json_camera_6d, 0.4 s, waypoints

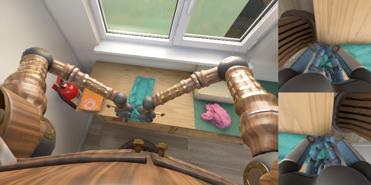R 43 195 955, -5 46 89, -81 50 -31, 4, tips 0 -11 180, 13 0 180, -2 12 179, -16 0 177. L -96 174 966, 5 48 88, -58 -70 41, 0, tips 0 8 181, 11 1 181, -2 -12 180, -15 -1 178. Base. Camera 1795, 0 -47 -88
{"right": {"position": [0.043, 0.195, 0.955], "rotation": [0.584, 0.732, -0.350, -0.810, 0.501, -0.305], "gripper": 0.004, "thumb": [0.000, -0.011, 0.180], "index": [0.013, 0.000, 0.180], "middle": [-0.002, 0.012, 0.179], "ring": [-0.016, 0.000, 0.177]}, "left": {"position": [-0.096, 0.174, 0.966], "rotation": [-0.812, 0.530, -0.242, -0.581, -0.701, 0.414], "gripper": 0.000, "thumb": [0.000, 0.008, 0.181], "index": [0.011, 0.001, 0.181], "middle": [-0.002, -0.012, 0.180], "ring": [-0.015, -0.001, 0.178]}, "base": [0.000, 0.000, 0.000]}

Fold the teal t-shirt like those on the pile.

{"right": {"position": [0.043, 0.193, 0.951], "rotation": [0.584, 0.734, -0.346, -0.810, 0.497, -0.312], "gripper": 0.000, "thumb": [0.000, 0.016, 0.160], "index": [-0.028, 0.000, 0.149], "middle": [0.000, -0.026, 0.150], "ring": [0.019, 0.000, 0.153]}, "left": {"position": [-0.097, 0.172, 0.962], "rotation": [-0.812, 0.532, -0.240, -0.581, -0.700, 0.416], "gripper": 0.000, "thumb": [0.000, -0.021, 0.159], "index": [-0.033, 0.000, 0.149], "middle": [0.000, 0.029, 0.149], "ring": [0.021, 0.000, 0.152]}, "base": [0.000, 0.000, 0.000]}
